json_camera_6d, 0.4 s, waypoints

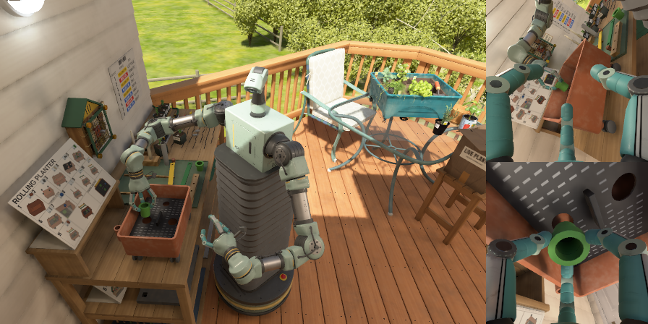R -458 201 1338, 7 91 40, 45 33 -83, 46, tips 0 -29 146, 29 17 146, -26 15 146. L -127 256 1174, -53 -52 67, 73 12 67, 67, tips 0 42 146, 36 -21 147, -36 -21 146. Base. Camera 1999, 1 -79 -61
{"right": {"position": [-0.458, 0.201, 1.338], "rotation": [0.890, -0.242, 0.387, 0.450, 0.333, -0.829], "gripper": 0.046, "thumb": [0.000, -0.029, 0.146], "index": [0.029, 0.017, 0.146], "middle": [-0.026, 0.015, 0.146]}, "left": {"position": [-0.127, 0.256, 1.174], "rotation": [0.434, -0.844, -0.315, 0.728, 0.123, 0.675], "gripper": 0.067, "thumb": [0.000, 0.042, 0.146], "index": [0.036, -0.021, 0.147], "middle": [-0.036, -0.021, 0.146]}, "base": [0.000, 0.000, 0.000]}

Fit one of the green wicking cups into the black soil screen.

{"right": {"position": [-0.459, 0.216, 1.346], "rotation": [0.890, -0.251, 0.380, 0.448, 0.337, -0.828], "gripper": 0.031, "thumb": [0.000, -0.021, 0.144], "index": [0.017, 0.010, 0.142], "middle": [-0.016, 0.010, 0.143]}, "left": {"position": [-0.127, 0.256, 1.174], "rotation": [0.434, -0.844, -0.314, 0.728, 0.123, 0.675], "gripper": 0.067, "thumb": [0.000, 0.042, 0.146], "index": [0.036, -0.021, 0.147], "middle": [-0.036, -0.021, 0.146]}, "base": [0.000, 0.000, 0.000]}
